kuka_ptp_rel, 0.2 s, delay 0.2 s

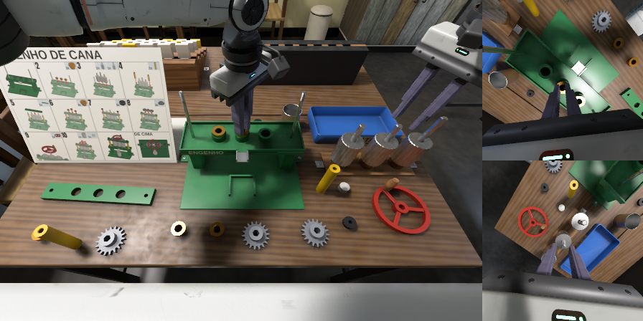R joints 123 57 -122 91 -73 86 -92, 478 -367 191, 0 0 -100, 86 50 0, 32. L joints 103 6 -107 73 108 -79 114, 502 -2 137, 1 0 -100, -77 64 -1, 14. Torso joints 331. Base. Head 0 55. Camera 139 0 510, 58 0 -82, 0 -100 0

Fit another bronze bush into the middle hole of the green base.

R: PTP_REL {A1 0.44, A2 0.46, A3 0.01, A4 0.79, A5 -0.17, A6 0.12, A7 0.38}
L: PTP_REL {A1 1.62, A2 0.31, A3 1.21, A4 0.36, A5 0.68, A6 -1.90, A7 -0.44}
L: GRIP(53.8)
